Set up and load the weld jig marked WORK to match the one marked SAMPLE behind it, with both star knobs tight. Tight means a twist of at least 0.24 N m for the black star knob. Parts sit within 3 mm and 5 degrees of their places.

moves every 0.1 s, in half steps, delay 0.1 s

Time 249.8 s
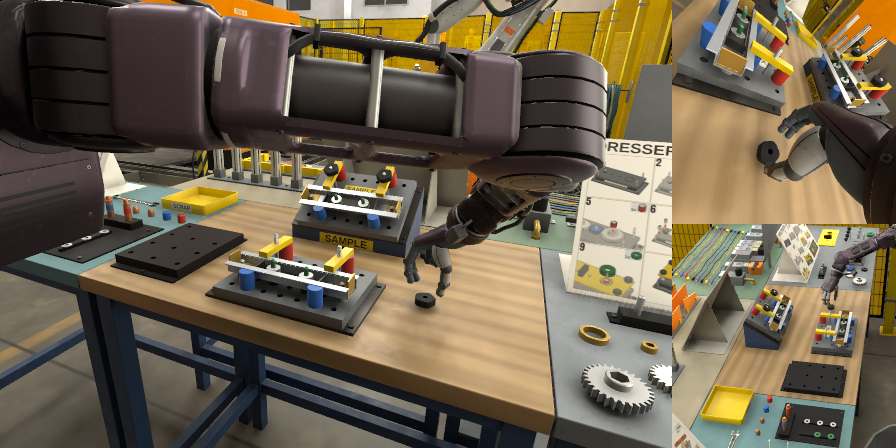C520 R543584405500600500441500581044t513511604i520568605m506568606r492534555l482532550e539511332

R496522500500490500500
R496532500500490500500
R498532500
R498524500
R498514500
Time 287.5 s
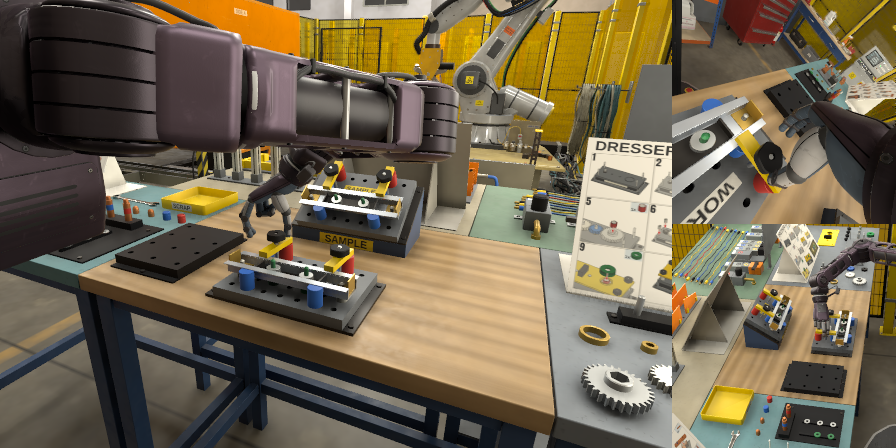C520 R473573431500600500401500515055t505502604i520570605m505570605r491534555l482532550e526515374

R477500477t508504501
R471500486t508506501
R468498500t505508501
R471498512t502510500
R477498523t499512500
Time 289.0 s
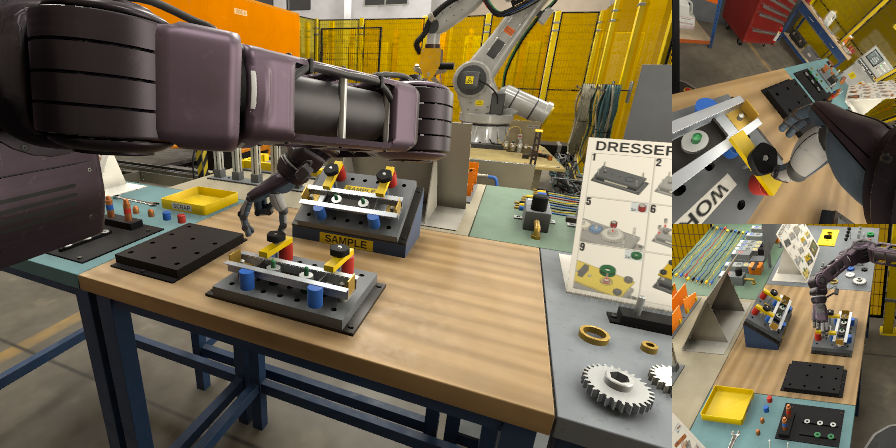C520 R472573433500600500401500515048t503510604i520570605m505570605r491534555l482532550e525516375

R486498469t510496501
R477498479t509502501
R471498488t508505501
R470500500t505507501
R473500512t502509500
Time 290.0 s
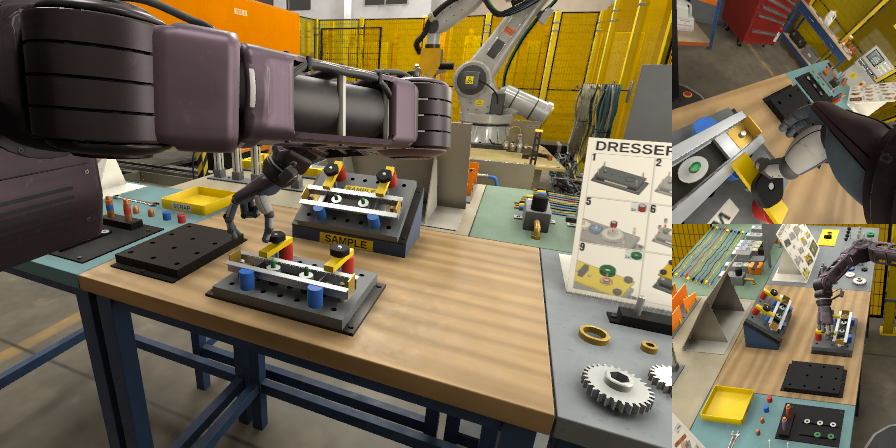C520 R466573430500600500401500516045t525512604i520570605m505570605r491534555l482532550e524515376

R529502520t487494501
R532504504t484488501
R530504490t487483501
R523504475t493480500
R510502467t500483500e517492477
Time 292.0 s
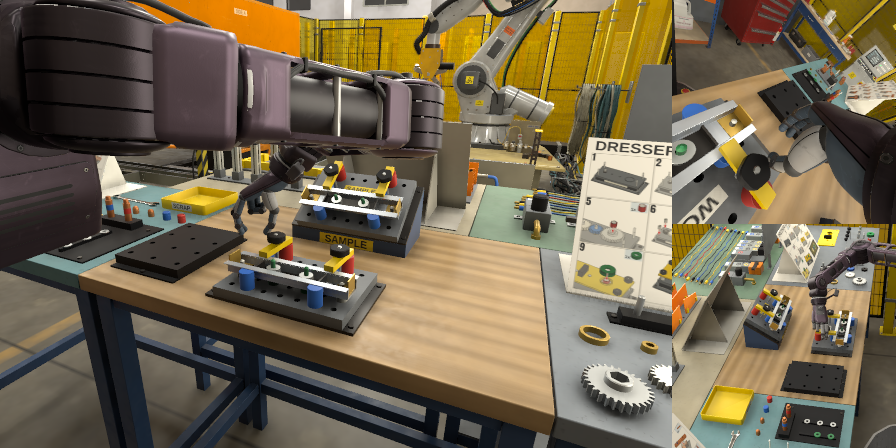C520 R468572435500600500401500515036t512522603i520570605m505570605r491534555l482532550e524516377

Rt497484500
Rt502492500
Rt507501501
Rt508504501
R496500500t507506501
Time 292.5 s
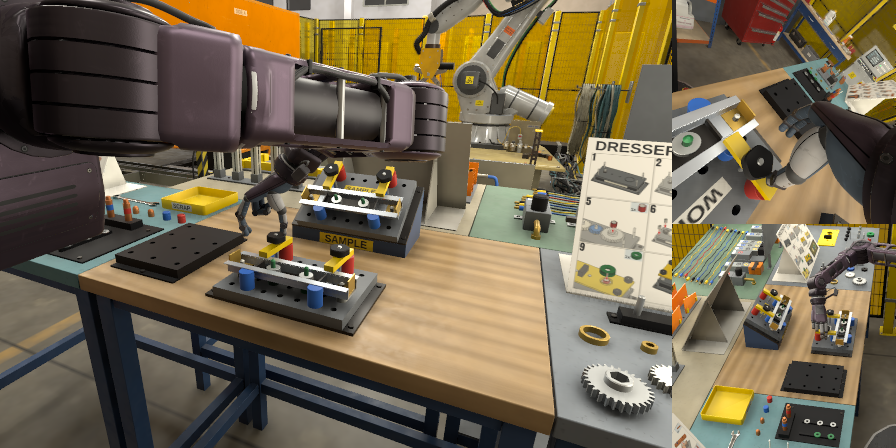C520 R470573435500600500401500515055t506503604i520570605m505570605r491534555l482532550e524516377

Rt506506500
R494500498t506506500
Rt507507500
hold
Rt508507500
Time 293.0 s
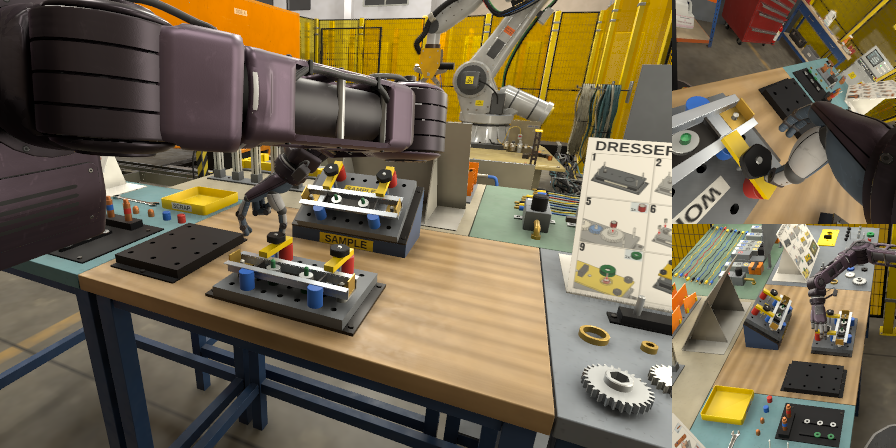C520 R470573435500600500401500515053t509505604i520570605m505570605r491534555l482532550e524516377

Rt508507500
Rt508507500
Rt509507501
Rt509507501
hold
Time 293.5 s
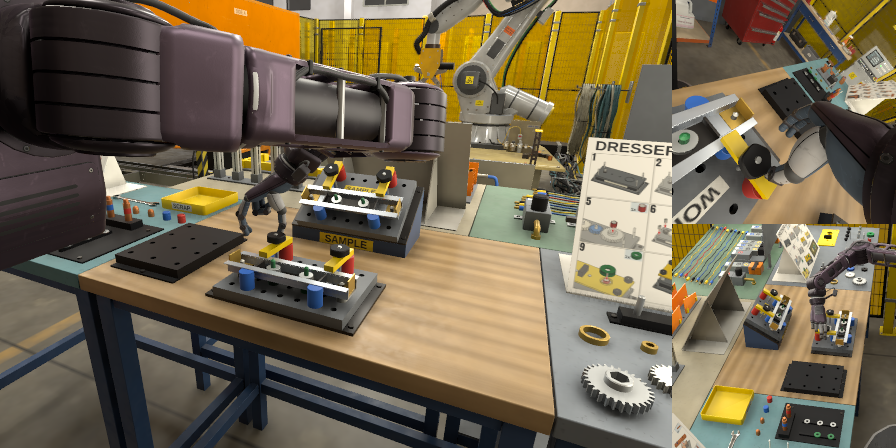C520 R470573436500600500401500515050t510508604i520570605m505570605r491534555l482532550e524516377

Rt510506500
hold
Rt510504500
Rt510504500
Rt511503500
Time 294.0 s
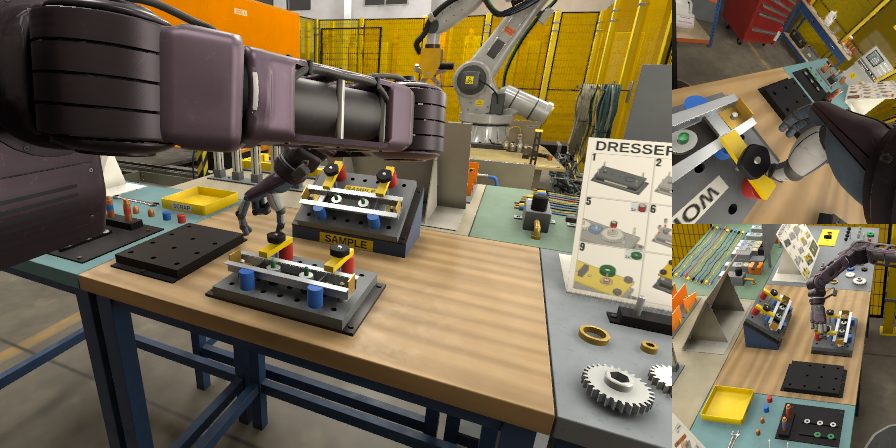C520 R470573436500600500401500515048t511510604i520570605m505570605r491534555l482532550e524516378

R498500494
R502498492498504500500t511502500
R505498488t511502500
R507498484t511501500
R509498475t512499500
R506498466t513497500
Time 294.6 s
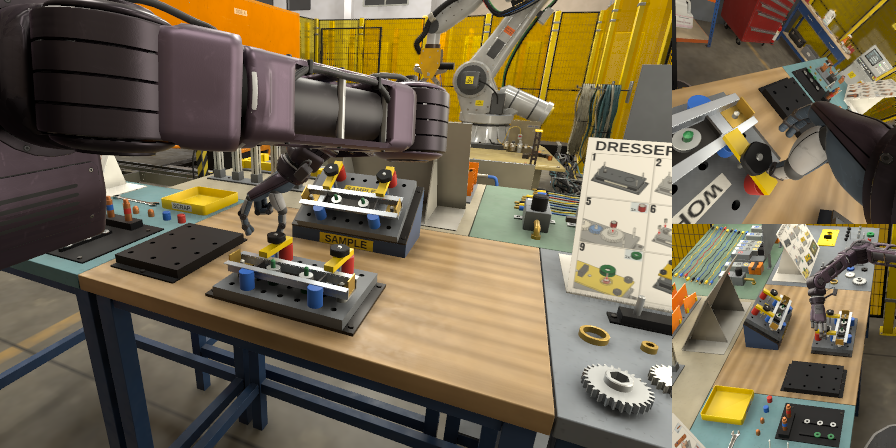C520 R471573435500600500401500516045t510513604i520570605m505570605r491534555l482532550e524516376

R498500460t515497500e515488481
R488500461t517502500e511492485
R476498471
R473498483t505508499
R474500495t493502500
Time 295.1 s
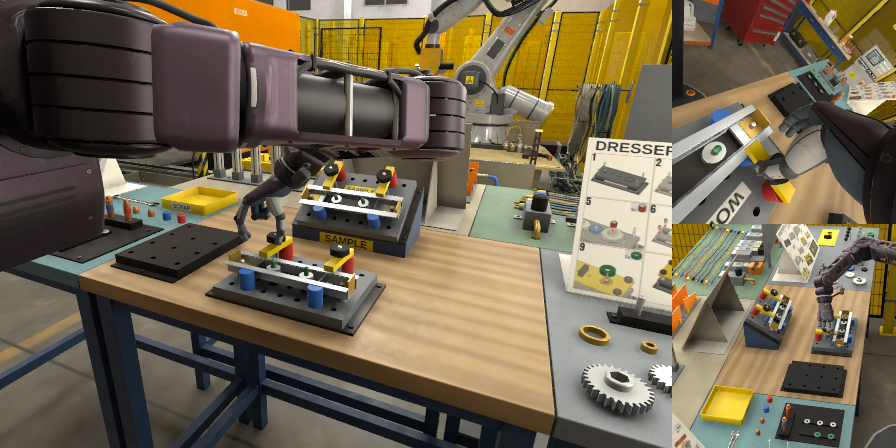C520 R470573428500600500401500516050t525508604i520570605m505570605r491534555l482532550e527514372

R476500505t489500500
R479500513t489498500
R483500523
R492500531t490500500
R502500536
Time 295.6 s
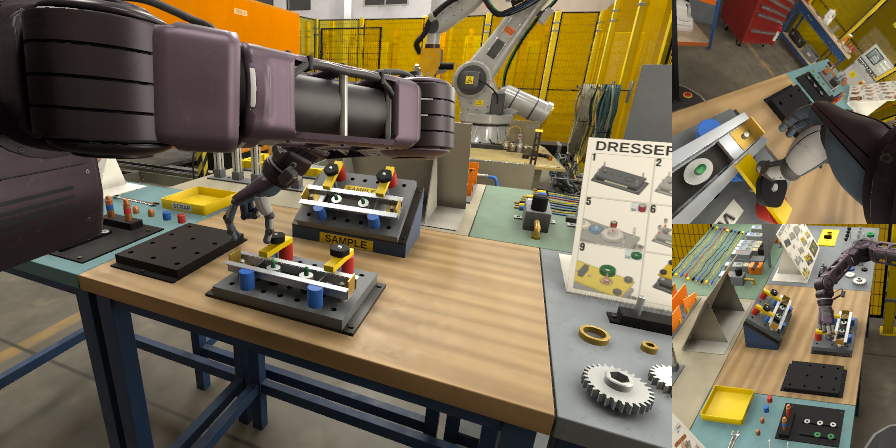C520 R465573429500600499401500517049t522509604i520570605m505570605r491534555l482532550e525515375

R514500535t487497500
R526502527t485493500
R531504512t487489500
R530502498t492487500
R521500487t497490499
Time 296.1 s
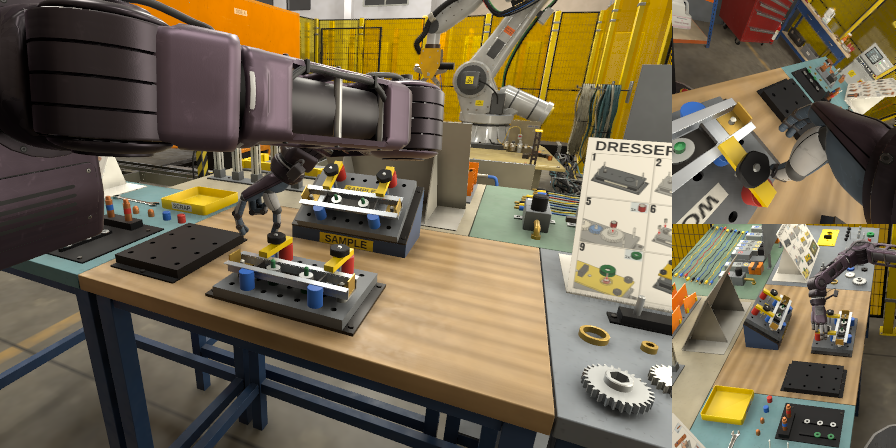C520 R469573435500600499401500516048t506510604i520570605m505570605r491534555l482532550e523516378

R513498479t502496500
R502500472t507502500
R496500470t508504501e515492479
R488500471t510506501e511490485
R478498473t512508501
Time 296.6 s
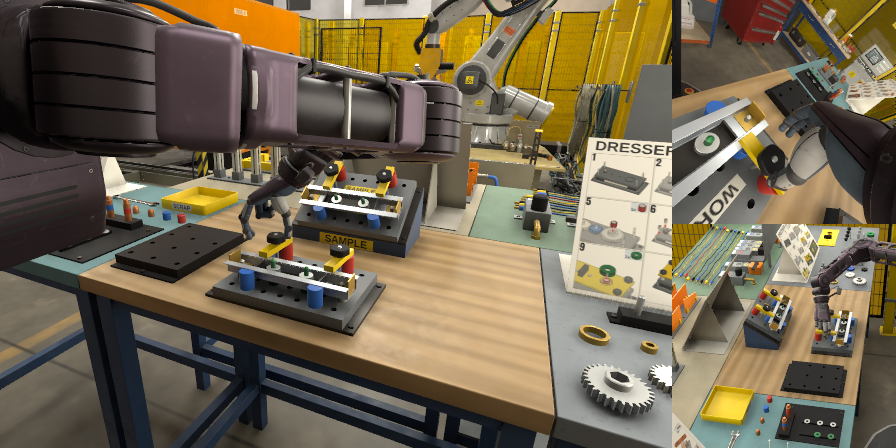C520 R472573430500600500401500516057t505501603i520570605m505570605r491534555l482532550e527515373

R469498482t512511501
R464498494t508513500
R468500510t503513500
R477500519t498511500
R487500525t495503500
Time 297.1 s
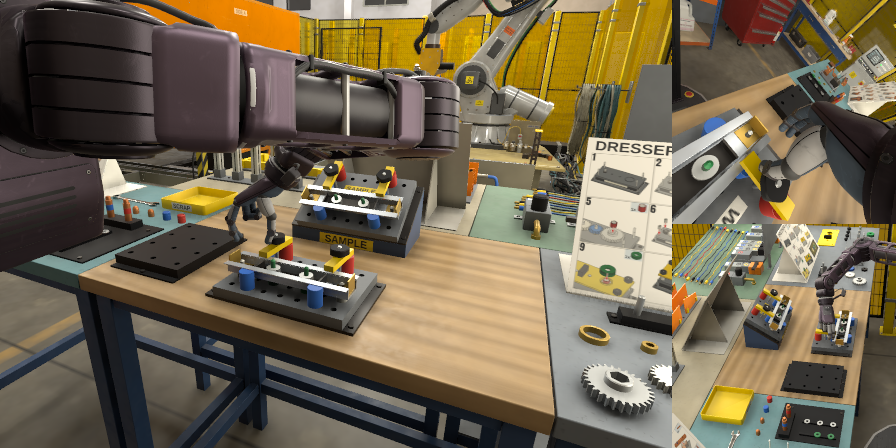C520 R466573428500600499401500516046t520512604i520570605m505570605r491534555l482532550e526515374

R496500528t493499500
R506500530t491495500
R516500527t491493500
R525502521t490490501
R529502508t492487501
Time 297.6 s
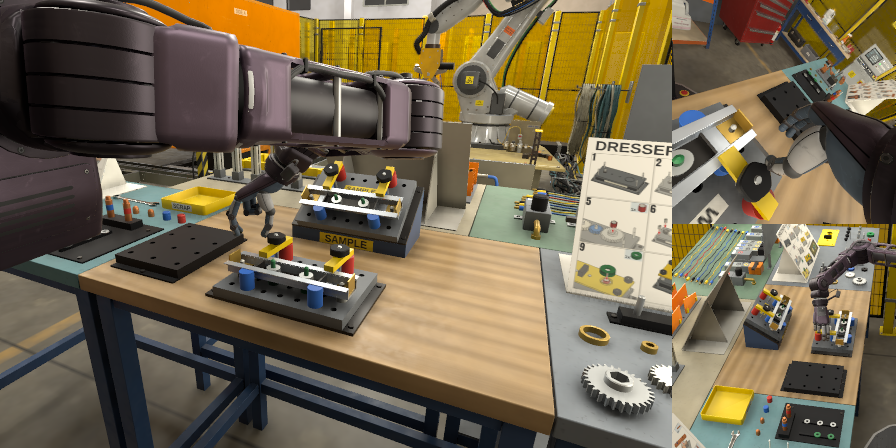C520 R466573434500600499401500517039t515519603i520570605m505570605r491534555l482532550e523515378

R528504496t495485500
R523500483t500486500
R515500473t502489500
R502498468t505494500
R492500470t506499500e511490485
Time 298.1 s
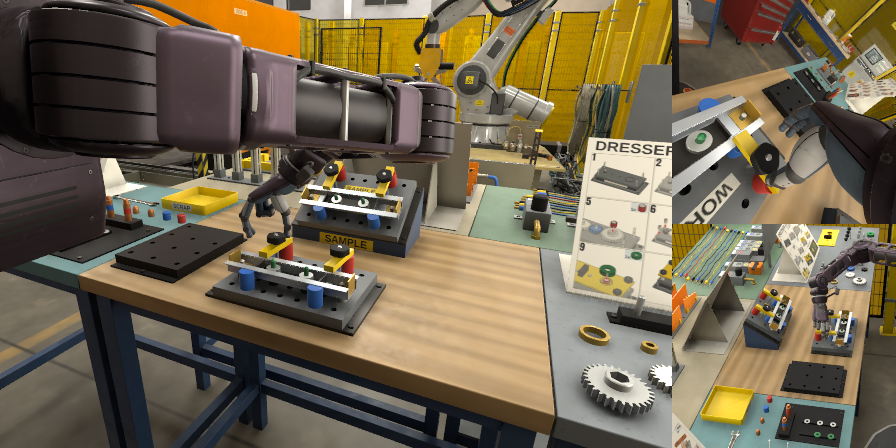C520 R472573432500600500401500516057t506501604i520570605m505570605r491534555l482532550e526516375

R484500473t507503500
R485494477t506506501
R489488475t507508501
R499480484t505509500
R510478497t502508500
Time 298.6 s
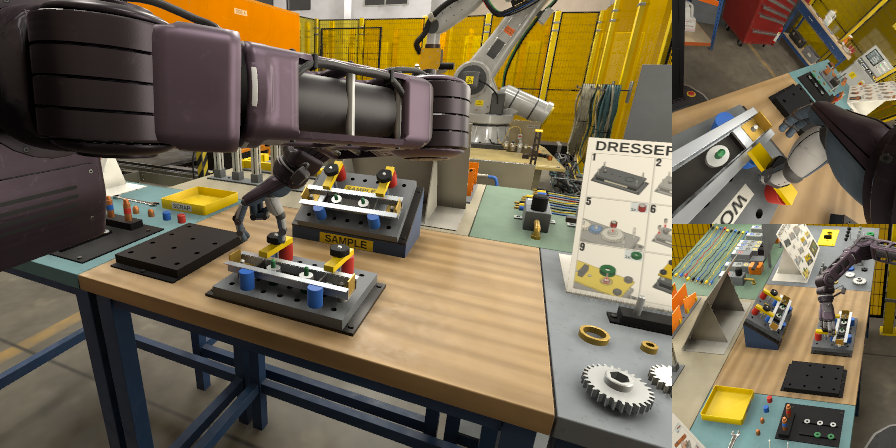C520 R471572426500600500401500516054t514504604i520570605m505570605r491534555l482532550e528514371

R517482511t499503500
R521490519t498501500
R521502519t498500500
R517514517
R511520509
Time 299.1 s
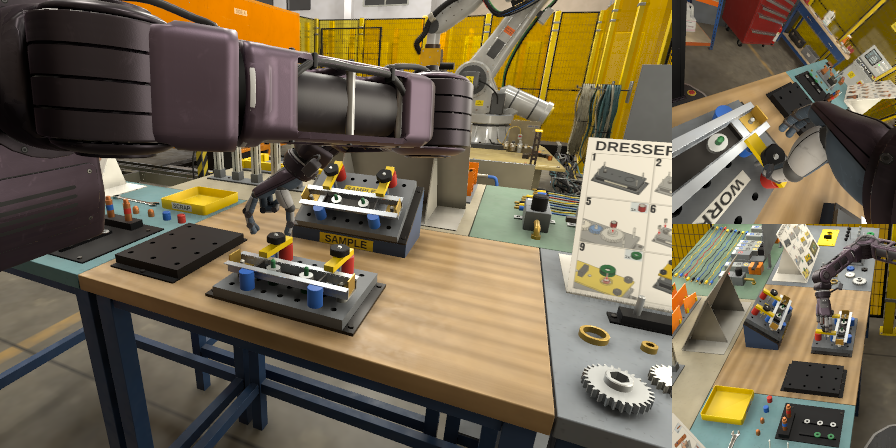C520 R475570429500600499401500516050t513508604i520570605m505570605r491534555l482532550e529513370

R504524504
R500518500
hold
hold
hold
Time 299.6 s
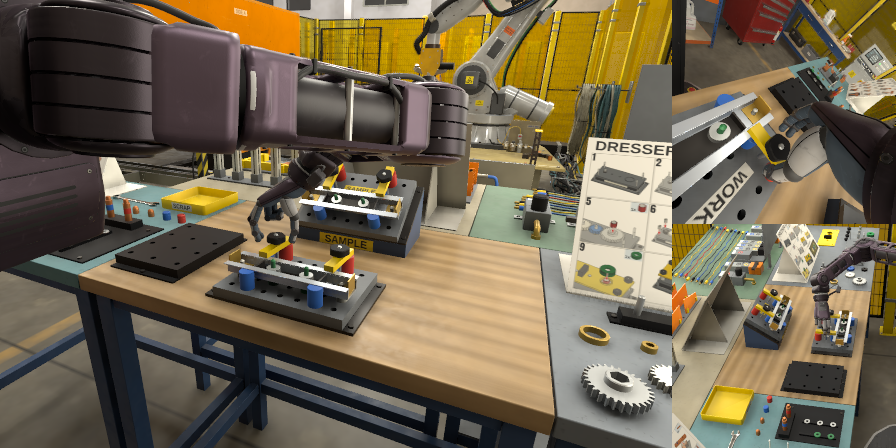C520 R477574430500600499401500516050t513508604i520570605m505570605r491534555l482532550e528516371

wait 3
R498500498
hold
hold
Rt500506500i500495500m500495500
hold
Ri500495500m500495500
Rt499504500i500495500m500495500
Rt499504500i500495500m500495500
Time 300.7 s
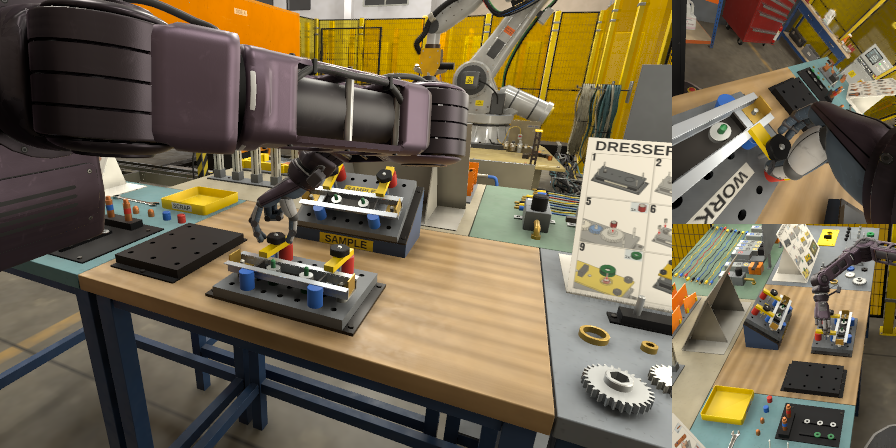C520 R477574430500600499401500516039t513514604i520565605m505565605r491534555l482532550e528516371

Ri500495500m500495500
Rt500504500i500495500m500495500
Rt500499500i500495500m500495500
Rt501500500i500499500m501500500
Rt501517496i499493498m500494497r500500499l500501499
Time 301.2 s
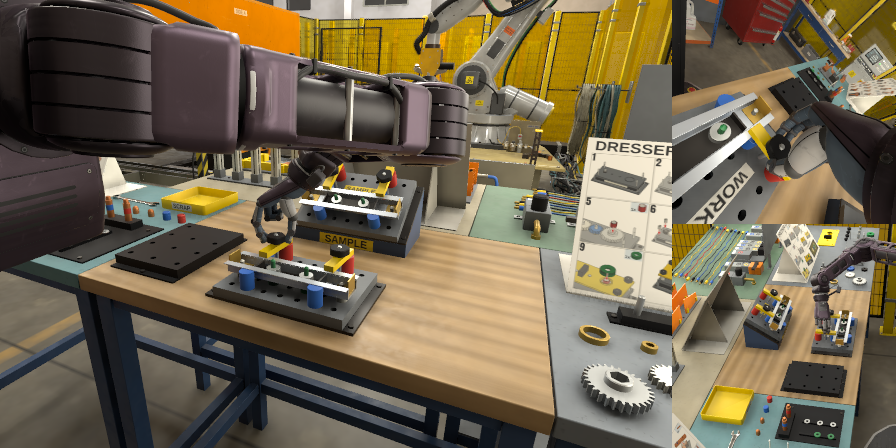C520 R477574430500600499401500516031t512515605i520559606m505559605r491534555l482532550e528516371

Rt503533488i498485495m499487494r500500497l501500498
Rt505542480i497479492m499481491l501500498
R498498500500512500500t505540481l501500498
R496498500500534500500t506540481i497478492m500480491r500500498l501500498
R498498500500560498500r500500498e520478469
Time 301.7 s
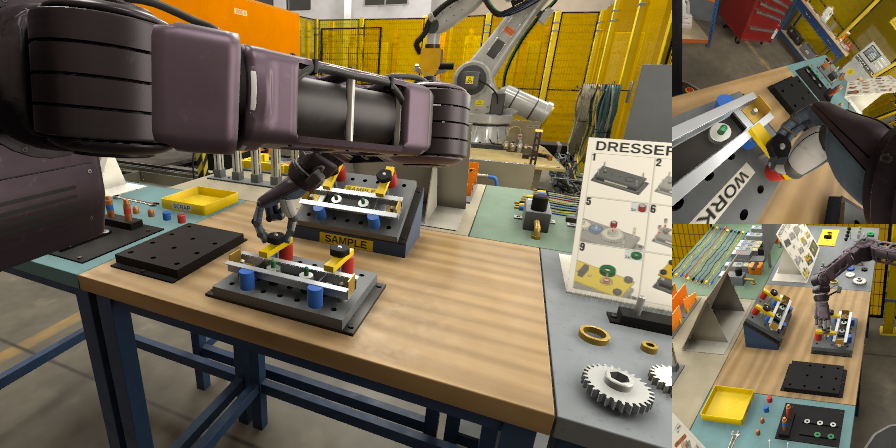C520 R477574430500600499402500521027t512519604i519559605m505558604r492534552l483533548e528516371

R498500500500580498500r500500498l500500498
R500500498502588498500
R500500498502590500500i499480493m497480492r500500498l500500498
R498500498500588500500t511539482r500500498
R498500500500594500500t513540480i498480492m497478490l500501498
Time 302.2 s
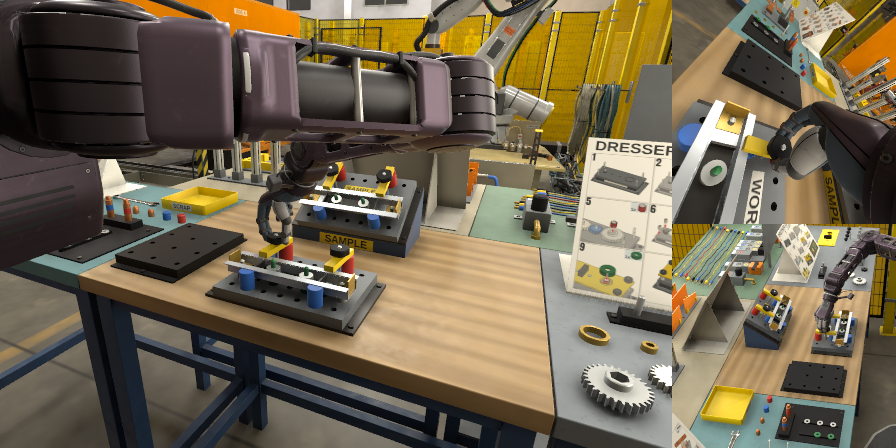C520 R477574429500600500435501576026t506520603i521557605m507559605r492534550l482533545e532510364

R498500500500600500500t516540481r500501498
R500498500502604500500i495481493
R500498500502602498500t519540480r500501499l500501499e476540535
R500498500502582498500e476516541
R498498498500554498500t521539480i496479492r500501500e480498537
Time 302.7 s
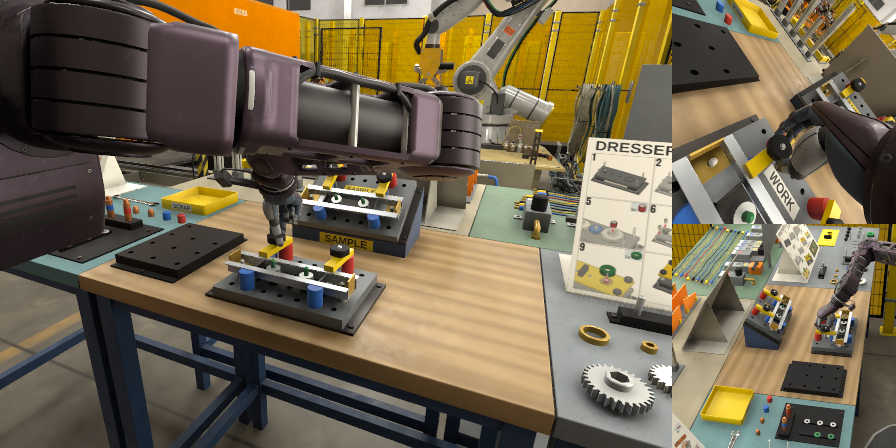C520 R477574430499600500509500600023t502521603i521557605m505558605r492535547l482534543e530518366

R498498498500536498500t523539479l500501500e484488531
R496498498500488500500e505504490
R496498498
Ri495478491r499501499
hold
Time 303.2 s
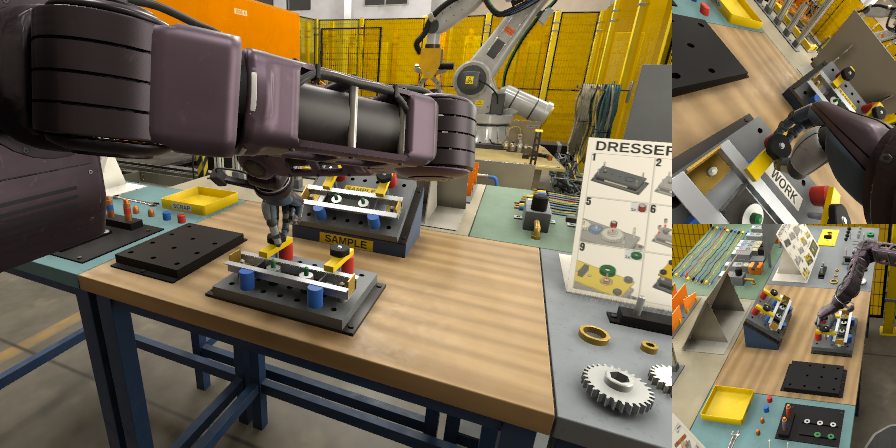C520 R477574430499600501516499599023t505521603i523557605m505557605r492535547l482535543e529519368

hold
R494498500500500500500t520539479i492476490
hold
Ri491475489
hold
Rt515528490i493481493m500487495
Rt504507499i498496499m500497499
R490498501498502500500t500499500i501501500m500501500
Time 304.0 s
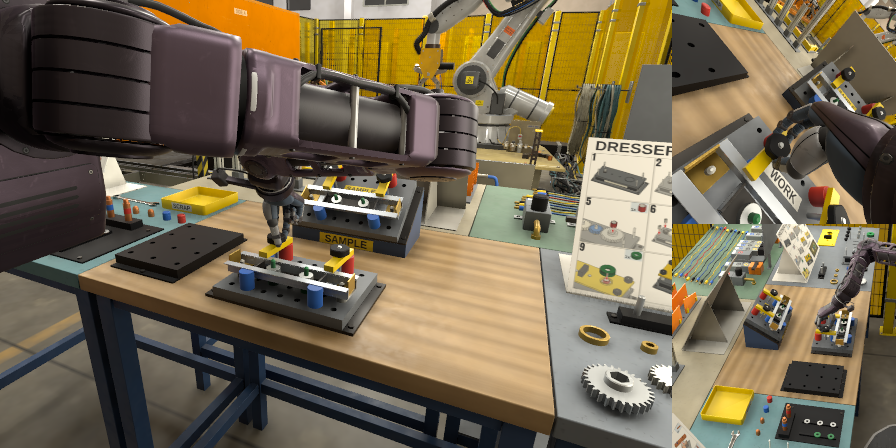C520 R478574430499600501515499599023t506521603i524557605m505556605r491536547l481535543e529519367

Rt501497500i502504500m500503500
Rt503494500i501507500m500506500r500500501l500500501
Rt507482500i499518500m500520500r500499503l500498502
Rt508482500i497515500m501521499l501497503
Rt505490501i497510500m501511500r500498505l501499503
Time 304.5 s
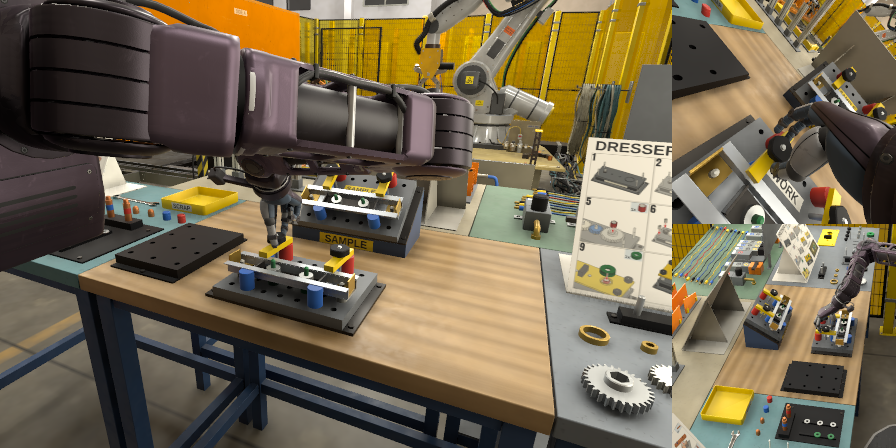C520 R476574430499600501516500599042t507512604i525566605m504566605r491536548l481535544e529519368

Rt502499501i496503500m501501500r500500503l501500502
Rm500497500r500500503l500500501
Rt501502500m500498500l500500501
Rr500500502l500500501
R498494498l500500501
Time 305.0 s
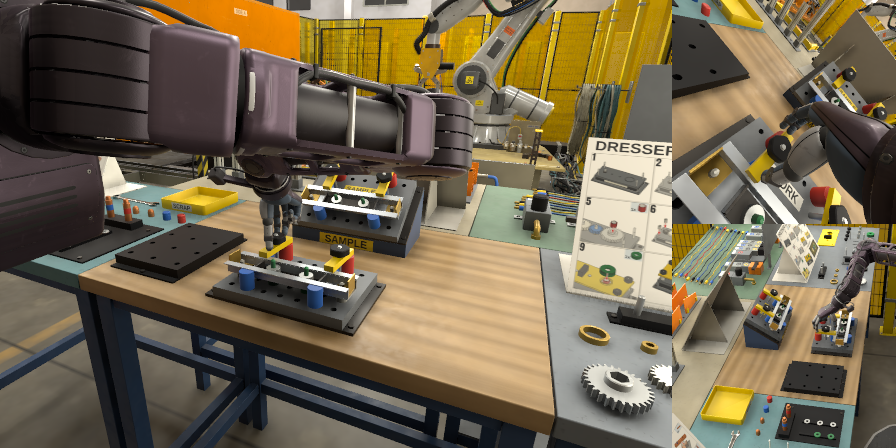C520 R477574430499600501516500599061t512503605i520576605m505576605r491535553l482533547e529519368

R498478498l500500501
R498456496500496498500r500500501l500500501e506458502
R495438486500486500500l501500501e512440491
R493434474500476500500l501500501e517440477
R492444464500466500500r500499501e522458461
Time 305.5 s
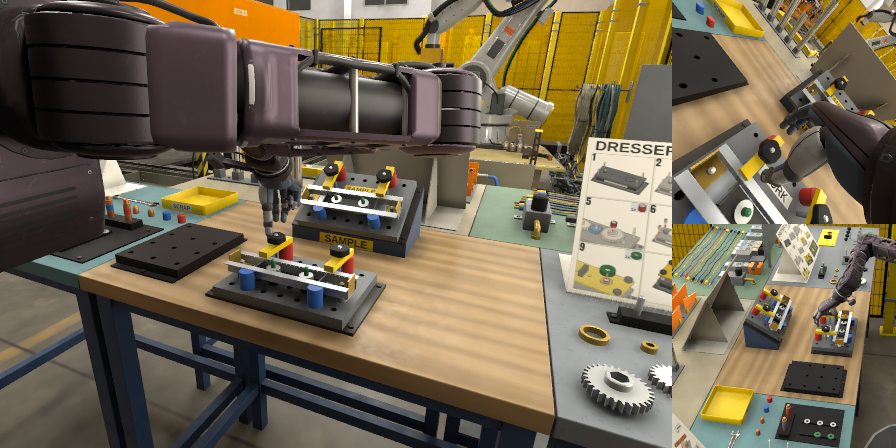C520 R476565428499600501511499599060t513503605i520576605m505576605r491535555l482533549e530512368

R492458460500462500500l500500501
R492466460500458500500
R492468460500460500500
R492468460498460500500
R490468461498460502500
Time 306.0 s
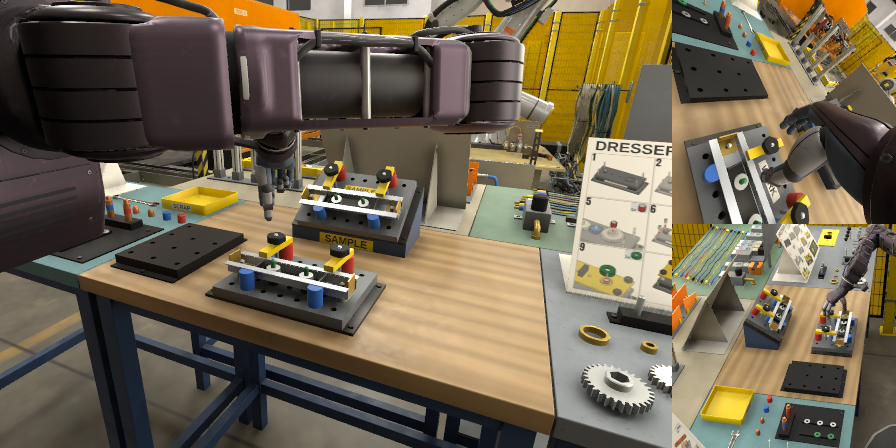C520 R475555419499600501479499598060t513503604i520576605m505576605r491534556l482533550e535505358

R492468460498458502500
R492468462500460500500
R492472466500464500500
R492476472500470500500
R495484480498480500500
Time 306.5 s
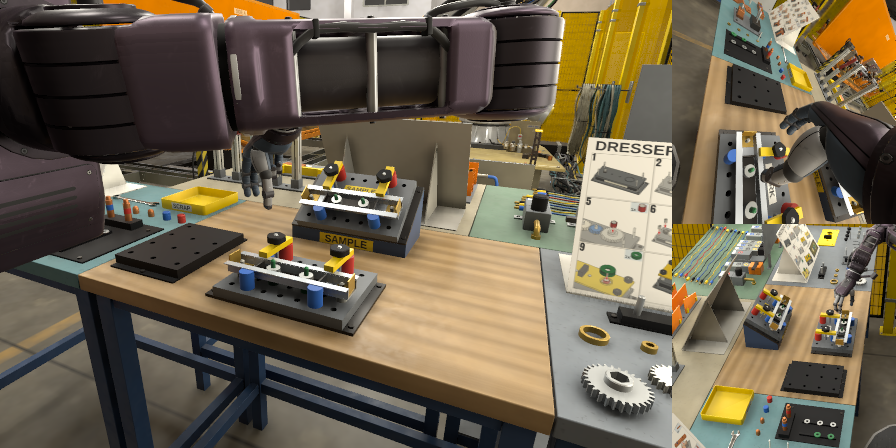C520 R473548410499600500449499586060t513503604i520576605m505576605r491534556l482533550e538500348

R495490486498488500500
R498496494498494500500
R498498498
hold
hold
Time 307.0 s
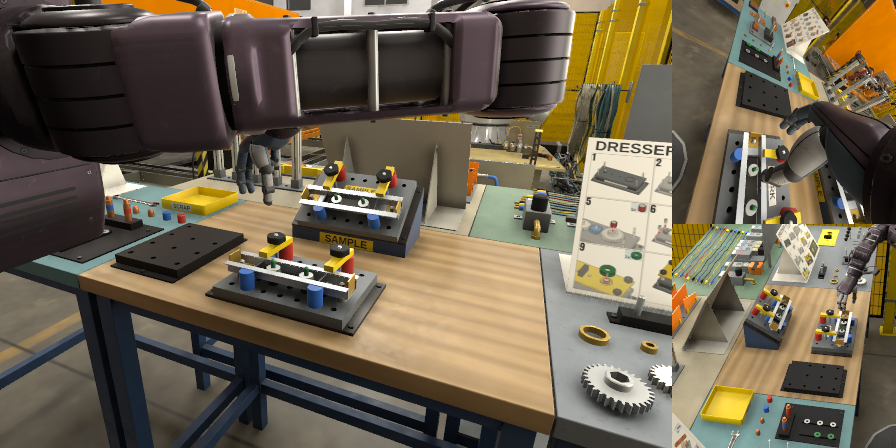C520 R473546408499600500442500581060t513503604i520576605m505576605r491534556l482533550e538499345

hold
hold
hold
hold
hold
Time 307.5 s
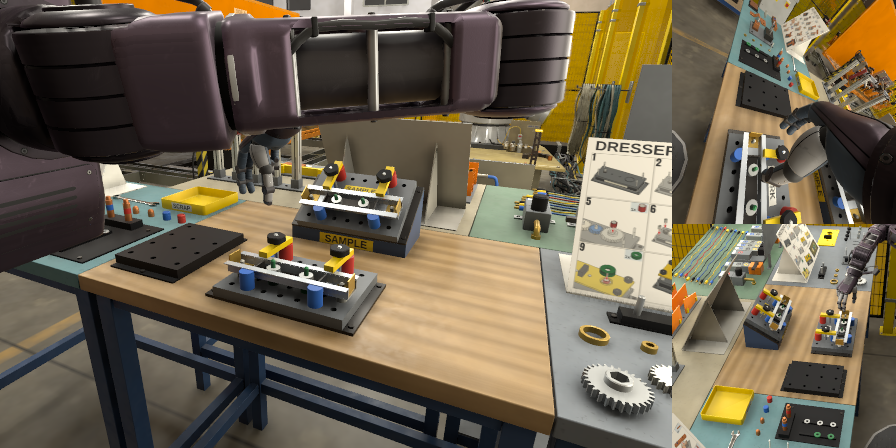C520 R473546408499600499442500581060t513503604i520576605m505576605r491534556l482533550e538499345

hold
hold
hold
hold
hold
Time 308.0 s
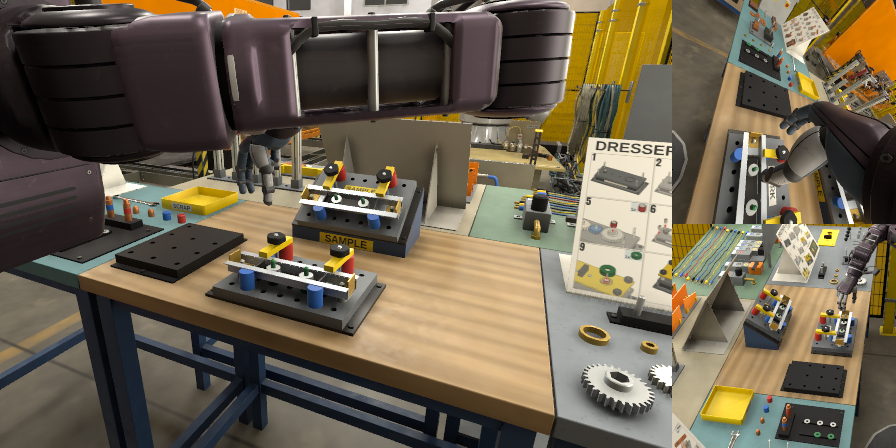C520 R473546408499600499442500581060t513503604i520576605m505576605r491534556l482533550e538499345

done
